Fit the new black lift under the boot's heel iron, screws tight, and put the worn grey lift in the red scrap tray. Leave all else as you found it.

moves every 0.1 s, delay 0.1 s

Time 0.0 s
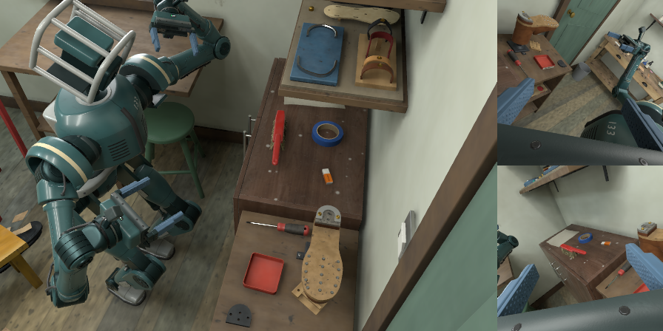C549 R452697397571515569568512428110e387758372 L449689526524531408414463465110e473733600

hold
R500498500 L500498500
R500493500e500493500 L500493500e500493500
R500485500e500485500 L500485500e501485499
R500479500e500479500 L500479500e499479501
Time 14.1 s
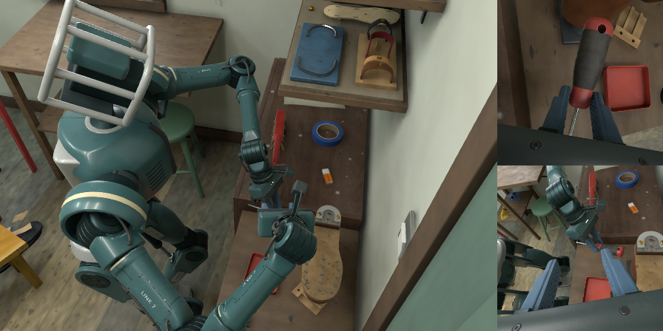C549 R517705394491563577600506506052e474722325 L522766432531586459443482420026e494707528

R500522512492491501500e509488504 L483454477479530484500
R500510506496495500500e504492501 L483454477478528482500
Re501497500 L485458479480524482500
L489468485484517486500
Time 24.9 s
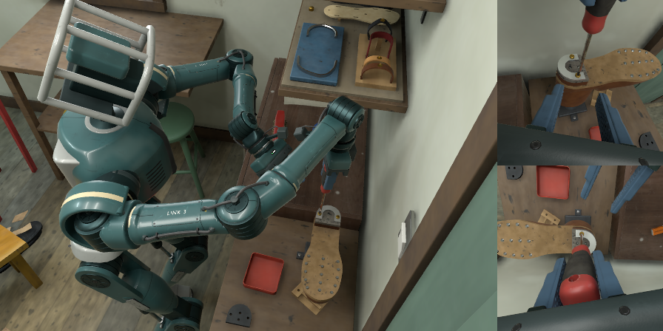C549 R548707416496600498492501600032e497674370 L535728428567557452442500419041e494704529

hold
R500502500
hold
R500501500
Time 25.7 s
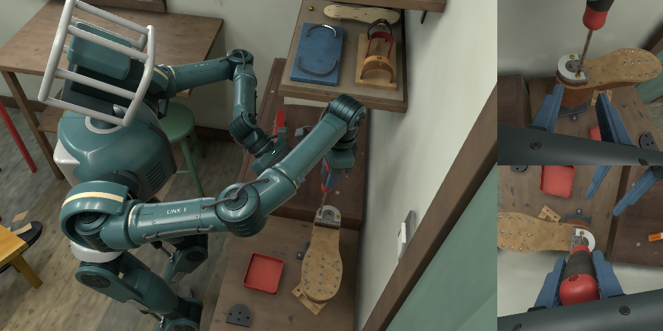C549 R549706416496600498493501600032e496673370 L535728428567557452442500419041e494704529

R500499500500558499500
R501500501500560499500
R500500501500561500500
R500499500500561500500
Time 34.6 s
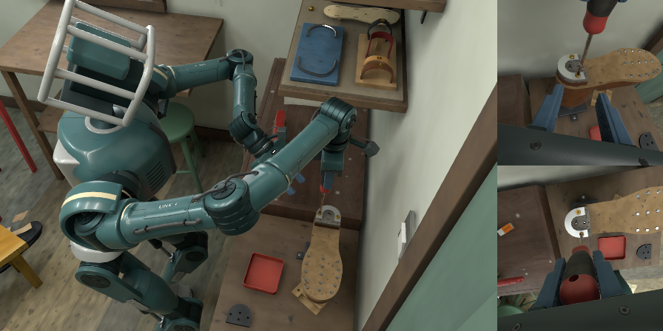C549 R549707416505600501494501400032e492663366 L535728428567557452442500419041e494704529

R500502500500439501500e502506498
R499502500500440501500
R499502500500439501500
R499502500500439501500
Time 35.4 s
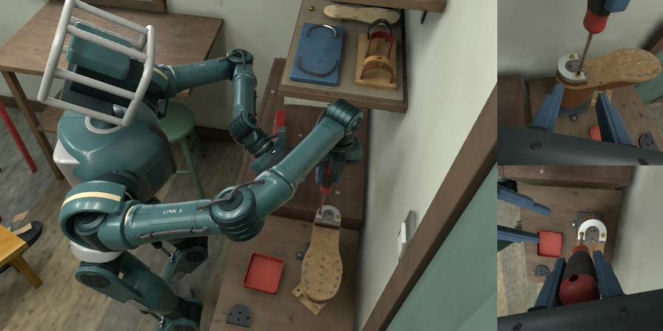C549 R549707417498600504599501515032e495669366 L535728428567557452442500418041e494704529

R500502499500439501500
R500502499500439500500
R500502499500439500500
R500502499500439500500
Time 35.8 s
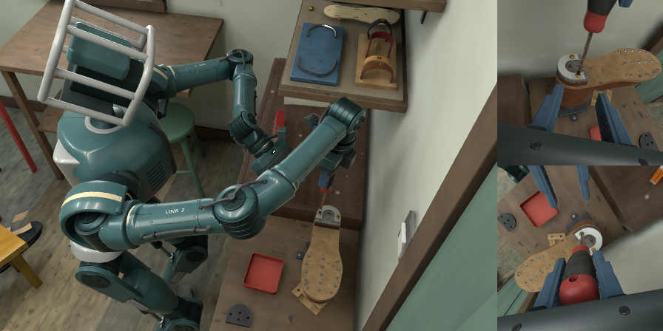C549 R548707416496600501551501586032e496671368 L535728428567557452442500419041e494704529

R500501499500444501500
R501497500500464501500
R500493500500490500500
R499492500500522500500e498492501
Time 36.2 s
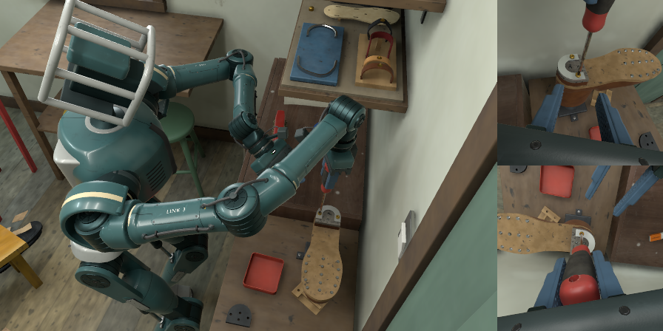C549 R549707416495600498490501599032e496672370 L535728428567557452442500419041e494704529

R499496500500547500500
R501500501499559500500
R501500501499560500500
R500499501500561499500
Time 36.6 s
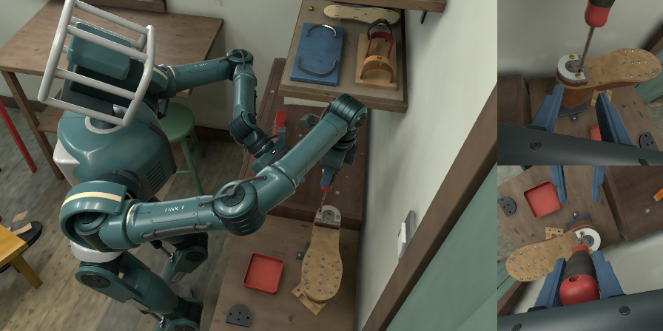C549 R549705416495600501552502585032e496670370 L535728428567557452442500419041e494704529

R500499500500561499500
R500500500500560500500
R501500501500560500500
R501500500499561500500e496492496
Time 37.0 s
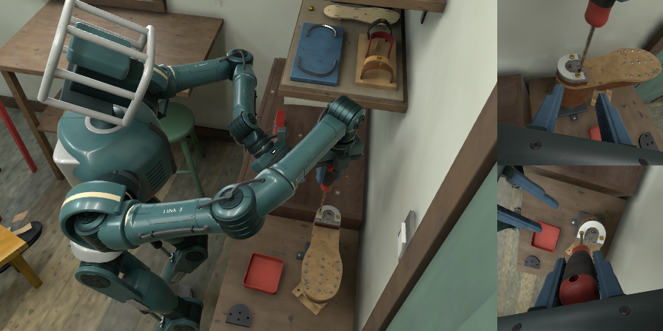C549 R549705417498600505599501514032e495669367 L535728428567557452442500419041e494704529

R501500499499562500500
R500499500500560499500
R500500500500560499500
R501499499500561500500
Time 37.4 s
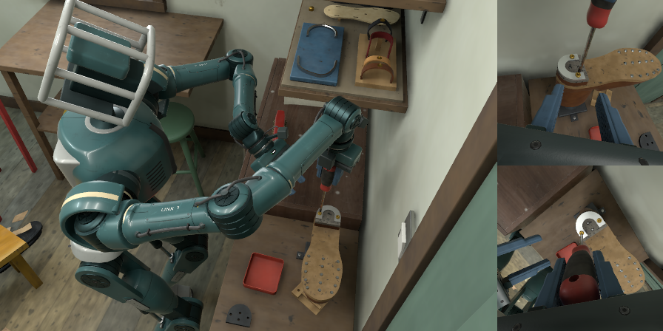C549 R549705417503600504573501432032e493666366 L535728428567557452442500419041e494704529

R501500499500561500500
R500500500499561500500
R500500500499561500500
R500499499499561500500e496490507
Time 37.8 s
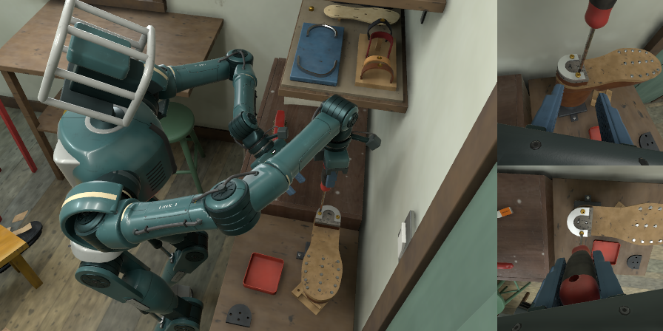C549 R549705416504600501493501400032e492663366 L535728428567557452442500419041e494704529

R500499499500561500500
R500499499500561499500
R499500499499561500500
R499500499499560500500
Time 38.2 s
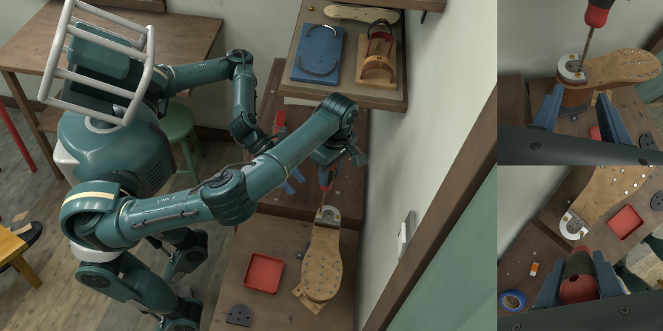C549 R549705416504600497418501443032e491660369 L535728428567557452442500419041e494704529

R499500500500556500500
R500500500500536500500
R500499500500514500500
hold
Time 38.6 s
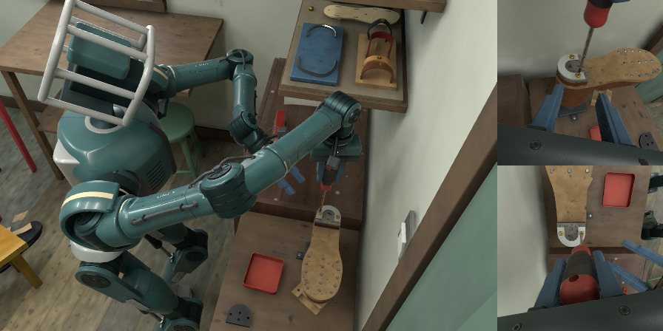C549 R549705416501600496400501504032e491659372 L535728428567557452442500419041e494704529

hold
R500505500
R500509500500496500500
R500508500500476500500
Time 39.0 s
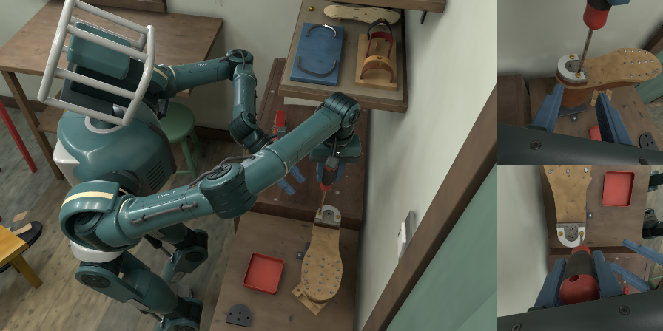C549 R549706416501600496400501504032e491659372 L535728428567557452442500419041e494704529

R500503500501453500500
R501502501501441500500
R501502501500439501500e501504494
R501502501500438501500
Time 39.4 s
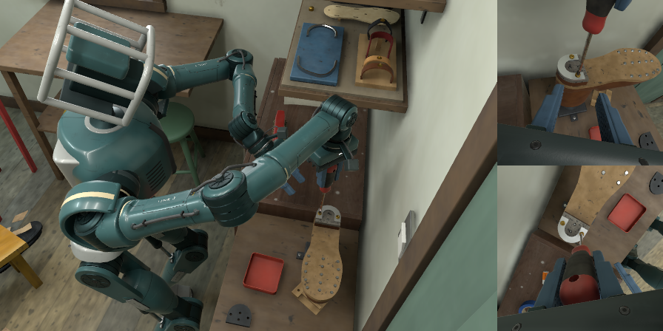C549 R549707416504600497419501442032e491661369 L535728428567557452442500419041e494704529

R500502501500438500500
R500502501501438500500
R500502501501439501500
R500502501500439501500
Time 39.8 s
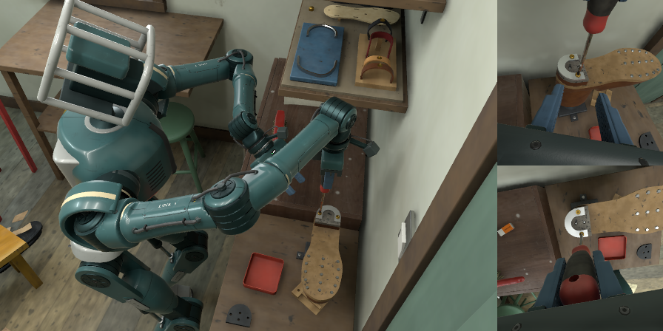C549 R549707416505600501494501400032e492663366 L535728428567557452442500419041e494704529

R499502501500438501500
R499502500500438501500
R499502500501438501500
R499502500500439501500
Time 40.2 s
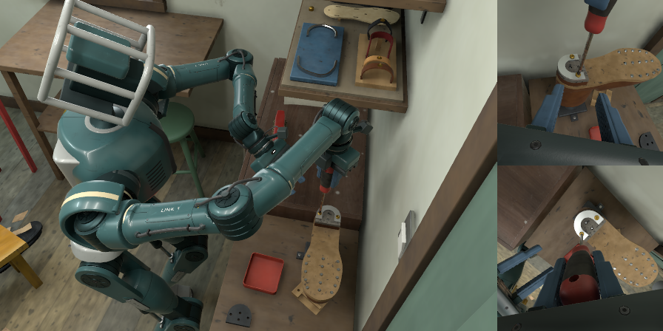C549 R549707417502600504574501433032e494666365 L535728428567557452442500419041e494704529

R499502500500439501500
R499502500500439501500
R499502499500439501500
R499502499500439500500
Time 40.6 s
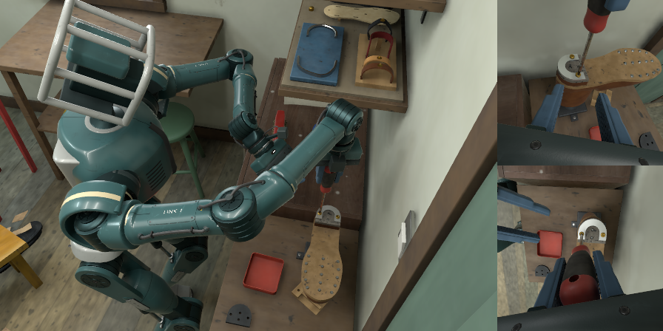C549 R549707417498600504599501514032e495670366 L535728428567557452442500418041e494704529

R500502499500438500500e501502505
R500502499500438501500
R501501500500438501500
R500501500500439500500
